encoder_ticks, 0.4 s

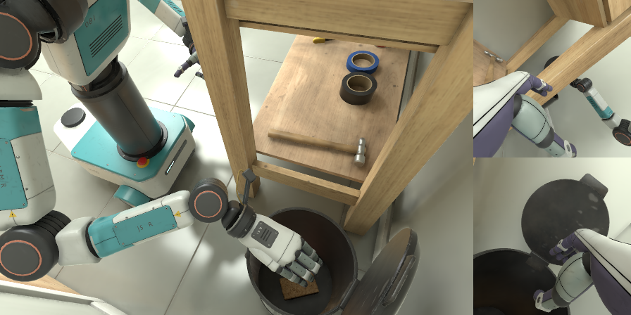R joints 39 45 -36 112 -7 -56 70, 663 -239 426, 40 2 -91, 90 -21 39, 68, tips 14 6 122, 21 89 123, 4 89 123, -13 89 120, -28 90 104. L joints -39 27 6 123 141 -52 -44, 240 122 476, 0 -100 0, -100 0 0, 93, tips 15 10 122, 24 -103 119, 6 -105 123, -8 -31 78, -19 -32 71. Torso joints 21. Camera 674 -381 1018, -32 44 -84, 91 40 -13
2495,2556,1644,3321,1964,1411,2843,68,14,6,122,21,89,123,4,89,123,-13,89,120,-28,90,104,1605,2350,2121,3448,3648,1462,1548,93,15,10,122,24,-103,119,6,-105,123,-8,-31,78,-19,-32,71,21

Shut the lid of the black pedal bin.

2548,2563,1656,3441,1917,1284,2812,93,15,-10,122,21,102,119,4,105,123,-13,103,120,-28,101,99,1605,2350,2121,3448,3648,1462,1548,93,15,9,122,24,-103,119,6,-105,123,-8,-31,78,-18,-32,71,21
